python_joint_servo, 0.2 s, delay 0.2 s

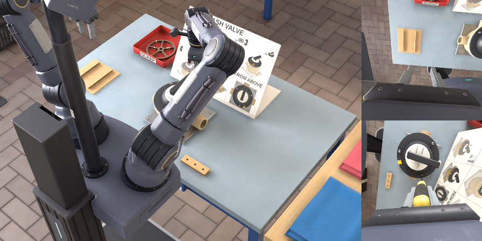R joints -1 40 39 91 -42 74 -60, 458 -46 254, 0 0 -100, 92 40 0, 29. L joints 3 -4 -15 109 -22 70 -12, 325 376 307, 0 0 -100, 0 -100 0, 46. Torso joints 568. Base. Camera -645 -980 1540, 50 47 -73, 65 -76 -5
right.servo_j([-0.015, 0.699, 0.672, 1.593, -0.730, 1.296, -1.052])
right.gripper.move(0.029)
left.servo_j([0.052, -0.073, -0.262, 1.895, -0.375, 1.223, -0.203])
left.gripper.move(0.046)
torso.move(0.568)
base.move(0.000, 0.000, 0.000)

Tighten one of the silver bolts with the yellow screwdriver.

right.servo_j([-0.156, 0.646, 0.451, 1.599, -0.600, 1.221, -0.148])
right.gripper.move(0.000)
left.servo_j([0.052, -0.072, -0.262, 1.894, -0.375, 1.224, -0.203])
base.move(0.000, 0.000, 0.001)
